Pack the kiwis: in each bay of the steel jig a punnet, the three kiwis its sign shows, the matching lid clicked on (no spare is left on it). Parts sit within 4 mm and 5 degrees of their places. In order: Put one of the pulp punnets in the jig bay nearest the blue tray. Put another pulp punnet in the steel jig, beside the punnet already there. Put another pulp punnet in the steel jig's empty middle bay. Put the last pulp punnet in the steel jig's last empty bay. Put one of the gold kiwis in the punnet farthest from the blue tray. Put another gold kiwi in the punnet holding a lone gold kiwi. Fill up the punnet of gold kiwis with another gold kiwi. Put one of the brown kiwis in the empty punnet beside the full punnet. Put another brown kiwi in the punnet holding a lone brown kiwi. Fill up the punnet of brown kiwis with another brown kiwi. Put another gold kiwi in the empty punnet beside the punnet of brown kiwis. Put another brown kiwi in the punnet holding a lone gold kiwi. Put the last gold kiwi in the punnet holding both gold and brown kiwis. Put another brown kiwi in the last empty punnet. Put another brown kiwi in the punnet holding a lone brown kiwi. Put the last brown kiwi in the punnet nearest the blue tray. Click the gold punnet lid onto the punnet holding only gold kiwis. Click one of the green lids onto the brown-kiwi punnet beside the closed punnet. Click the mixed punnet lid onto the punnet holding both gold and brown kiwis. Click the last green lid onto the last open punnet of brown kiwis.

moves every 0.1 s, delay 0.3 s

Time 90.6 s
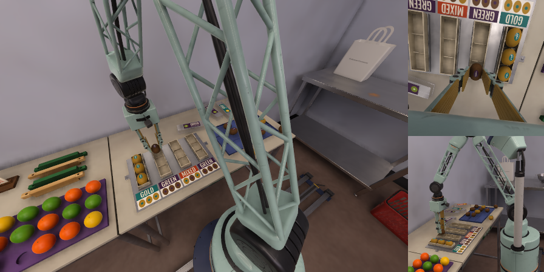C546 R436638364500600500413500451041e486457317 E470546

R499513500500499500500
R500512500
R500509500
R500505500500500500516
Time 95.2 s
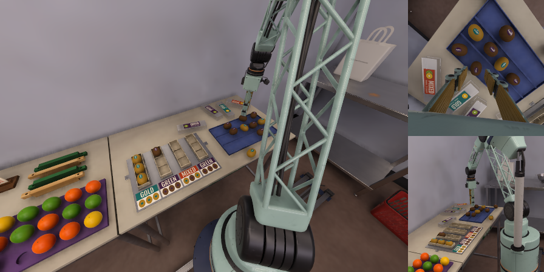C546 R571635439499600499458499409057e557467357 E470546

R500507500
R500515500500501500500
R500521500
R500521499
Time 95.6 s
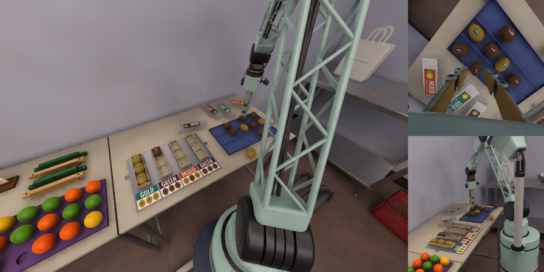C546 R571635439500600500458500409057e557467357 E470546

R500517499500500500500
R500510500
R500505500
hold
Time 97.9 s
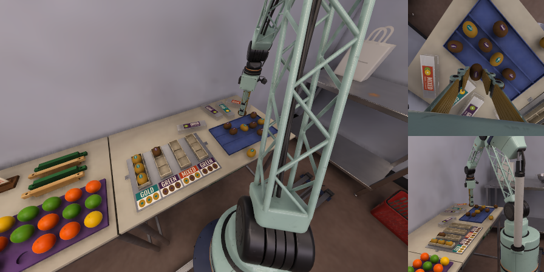C546 R564631434500600501454501411041e552463351 E470546

R456500469498506502500
R456500469498506502500
R456500469499506502500
R456501469499506502500
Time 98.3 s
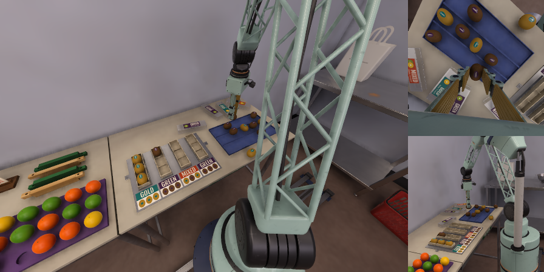C546 R545629421502600501446502416041e542457341 E470546

R456500469498506502500
R456500469498506503500
R456501469498506503500
R456500469499506502500
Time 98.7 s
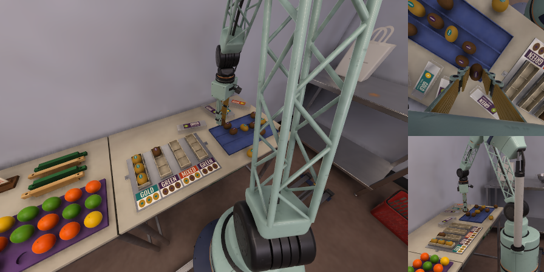C546 R528629409502600502440503420041e533453332 E470546

R455501469499506502500
R456500468498506502500
R456500469498506503500
R456500469498506503500
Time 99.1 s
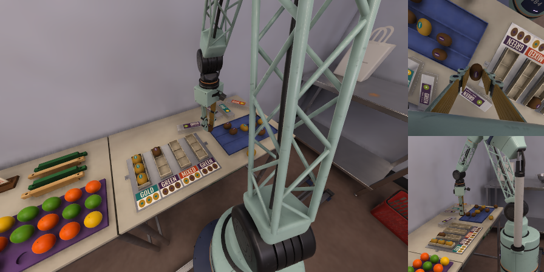C546 R506629394502600502431503427041e524450324 E470546

R456501469498506502500
R455501469498506502500
R455501470498506503500
R456500469498506503500
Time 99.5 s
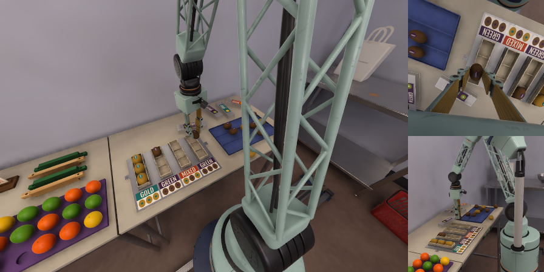C546 R487629380502600502425503434041e515449317 E470546

R456501469498506503500
R456503469498506502500
R457506470498506502500
R462512473498505503500
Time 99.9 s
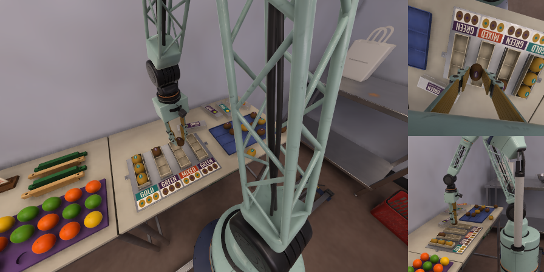C546 R467629367502600502419503442041e506448311 E470546

R469516479498504503500
R481516488
R493513495
R499509499
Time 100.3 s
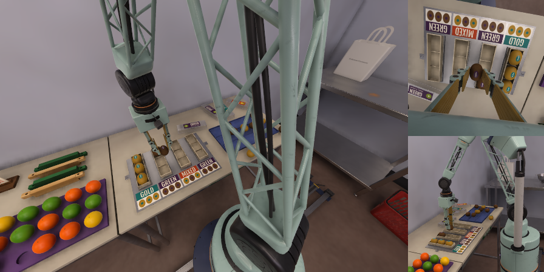C546 R449632354502600502414503449041e496450307 E470546

R500505500499501501500
hold
hold
hold
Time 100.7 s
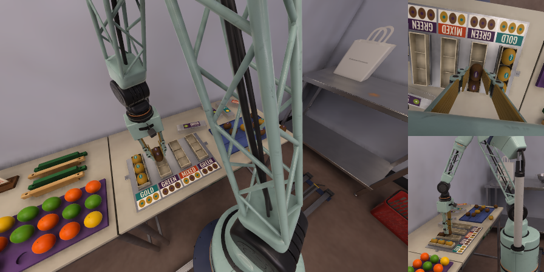C546 R444638351500600500413500450041e490453309 E470546

R500505500500499500500
R500510500
R500513500
R500511500
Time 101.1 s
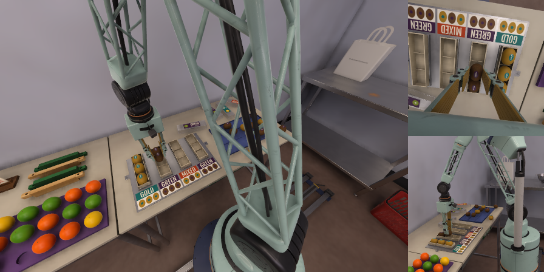C546 R444638351500600500413500451041e490453310 E470546

R500508500
R500506500500500500516
hold
hold
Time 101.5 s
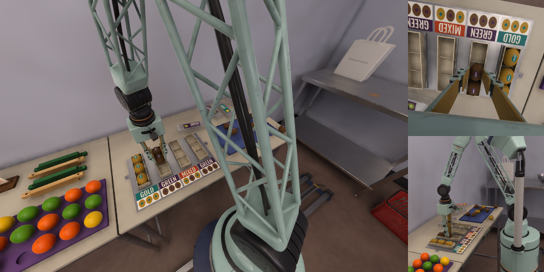C546 R444643351500600500413500450041e487455313 E470546

hold
hold
hold
hold
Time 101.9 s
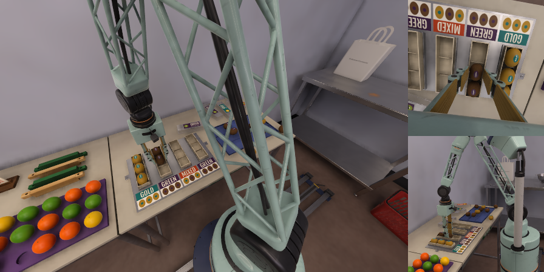C546 R444645351500600500413500450054e485456314 E470546

hold
R500490500
R502480501
R511470505500503500500
R522467512500507500500
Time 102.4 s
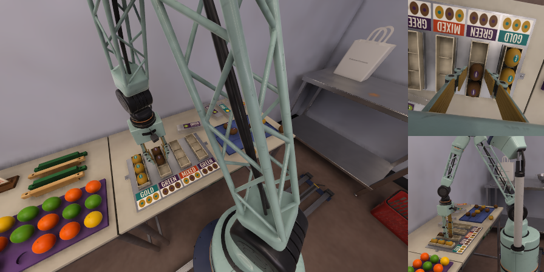C546 R444645351500600500413500450057e485456314 E470546

R535474517500511500500
R543485521500514499500
R547494524500515499500
R548497524500515499500
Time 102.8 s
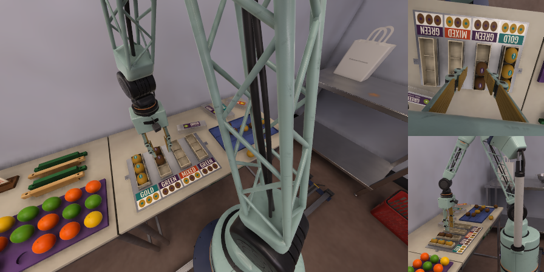C546 R450631354499600500410499457057e496450308 E470546

R549500524501515498500
R549501524501515497500
R549500524501516497500
R549501525501516497500
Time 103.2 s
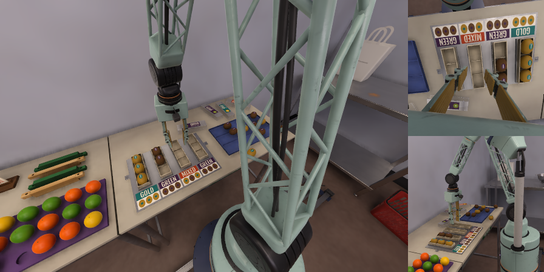C546 R468628363497600499403497475057e510447309 E470546

R548501524501515497500
R548501524501515497500
R549500524501515496500
R549501524501515496500
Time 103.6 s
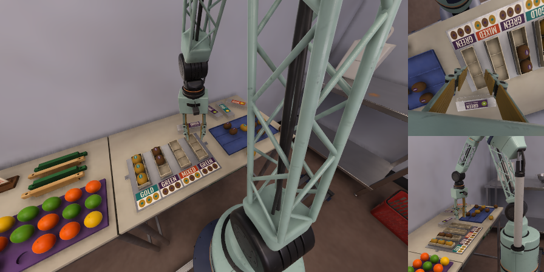C546 R492628375497600499400497501057e519447313 E470546

R548501524501515497500
R549501524501516497500
R549501523501516497500
R549501524501515497500
